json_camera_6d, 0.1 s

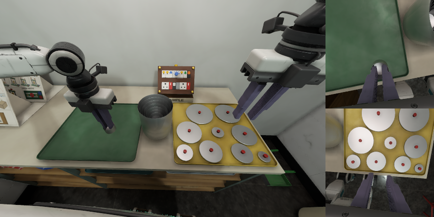R 239 16 316, 0 69 72, 100 7 -7, 32. L -220 65 438, -1 69 72, 100 7 -6, 11. Base. Head 6 46. Camera 506, 0 -69 -72
{"right": {"position": [0.239, 0.016, 0.316], "rotation": [0.099, -0.717, 0.690, 0.995, 0.073, -0.067], "gripper": 0.032}, "left": {"position": [-0.220, 0.065, 0.438], "rotation": [0.094, -0.716, 0.692, 0.996, 0.072, -0.061], "gripper": 0.011}, "base": [0.000, 0.000, 0.000], "head": [0.098, 0.803]}

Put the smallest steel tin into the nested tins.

{"right": {"position": [0.239, 0.016, 0.316], "rotation": [0.099, -0.717, 0.690, 0.995, 0.074, -0.066], "gripper": 0.032}, "left": {"position": [-0.184, 0.031, 0.426], "rotation": [0.094, -0.717, 0.691, 0.996, 0.069, -0.064], "gripper": 0.013}, "base": [0.000, 0.000, 0.000], "head": [0.100, 0.803]}
